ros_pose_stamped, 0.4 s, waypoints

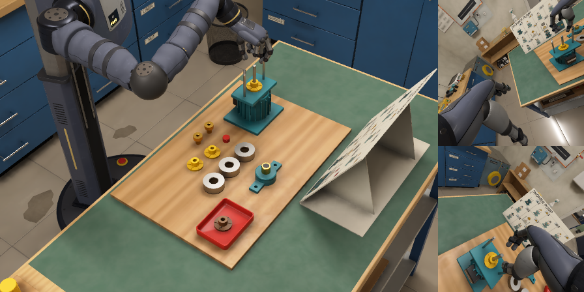R 561 -33 238, 0 0 -100, 100 9 0, 32, tips 15 23 124, 24 70 125, 6 70 125, -10 41 62, -22 39 56. L 392 328 330, 0 0 -100, -99 17 0, 96, tips 15 12 123, 21 -106 124, 4 -106 125, -13 -107 122, -28 -104 102. Base. Camera 908 -1399 1261, -23 68 -70, 96 29 -3
right_pose: {position: {x: 0.5608, y: -0.0335, z: 0.2383}, orientation: {x: 0.674, y: 0.739, z: 0.001, w: 0.001}}
right_gripper: {position: 0.0320}
right_thumb: {thumb_x: 0.0147, thumb_y: 0.0232, thumb_z: 0.1242}
right_index: {index_x: 0.0240, index_y: 0.0701, index_z: 0.1254}
right_middle: {middle_x: 0.0061, middle_y: 0.0702, middle_z: 0.1250}
right_ring: {ring_x: -0.0096, ring_y: 0.0408, ring_z: 0.0620}
right_little: {little_x: -0.0215, little_y: 0.0391, little_z: 0.0558}
left_pose: {position: {x: 0.3919, y: 0.3283, z: 0.3304}, orientation: {x: 0.644, y: -0.765, z: -0.002, w: 0.001}}
left_gripper: {position: 0.0960}
left_thumb: {thumb_x: 0.0151, thumb_y: 0.0120, thumb_z: 0.1231}
left_index: {index_x: 0.0211, index_y: -0.1057, index_z: 0.1242}
left_middle: {middle_x: 0.0040, middle_y: -0.1062, middle_z: 0.1253}
left_ring: {ring_x: -0.0125, ring_y: -0.1069, ring_z: 0.1215}
left_little: {little_x: -0.0281, little_y: -0.1044, little_z: 0.1022}
base: {forward: 0.0000, left: 0.0000, turn_left: 0.000}

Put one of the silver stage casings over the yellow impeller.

right_pose: {position: {x: 0.5548, y: -0.1020, z: 0.2572}, orientation: {x: 0.675, y: 0.738, z: 0.000, w: 0.001}}
right_gripper: {position: 0.0690}
right_thumb: {thumb_x: 0.0149, thumb_y: 0.0048, thumb_z: 0.1242}
right_index: {index_x: 0.0240, index_y: 0.0888, index_z: 0.1254}
right_middle: {middle_x: 0.0063, middle_y: 0.0889, middle_z: 0.1250}
right_ring: {ring_x: -0.0096, ring_y: 0.0404, ring_z: 0.0653}
right_little: {little_x: -0.0209, little_y: 0.0388, little_z: 0.0588}
left_pose: {position: {x: 0.3921, y: 0.3279, z: 0.3310}, orientation: {x: 0.644, y: -0.765, z: -0.002, w: 0.001}}
